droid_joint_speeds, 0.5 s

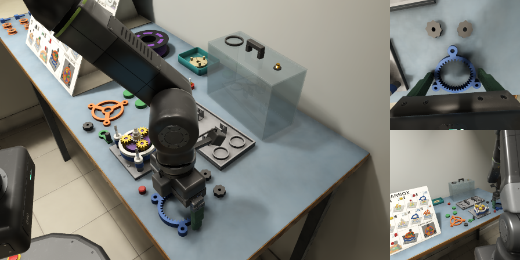R joints 14 42 96 0 42 -35, 485 -173 15, 0 1 -100, 36 -93 -1, 100. Torso joints 458. Base. Camera 407 -542 567, 22 70 -68, 95 -31 -1

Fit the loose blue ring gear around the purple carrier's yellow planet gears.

[-0.01, -0.01, 0.01, -0.02, -0.02, 0.03, 0.30, 0.000, 0.000, 0.000, 0.000]
